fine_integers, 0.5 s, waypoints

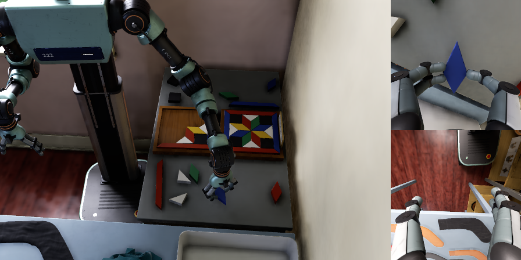R 262 -243 170, 0 0 -100, 0 100 0, 126, tips 0 -75 146, 12 74 147, -12 74 147. L 412 519 55, 0 0 -100, -41 91 0, 34, tips 0 26 129, 12 -25 131, -12 -24 130. Base. Camera 1251 412 1402, -66 1 -75, 3 100 -1
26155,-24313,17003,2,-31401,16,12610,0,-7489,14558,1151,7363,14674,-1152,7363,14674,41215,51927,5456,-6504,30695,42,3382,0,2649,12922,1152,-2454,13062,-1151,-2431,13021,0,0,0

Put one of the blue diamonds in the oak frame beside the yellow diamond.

26231,-24426,16953,1,-31406,3,12610,0,-7487,14559,1151,7361,14675,-1152,7361,14675,46008,31724,5354,-10840,29499,17,1887,0,2133,12783,1151,-2004,12932,-1152,-2073,12921,-1,4,-3
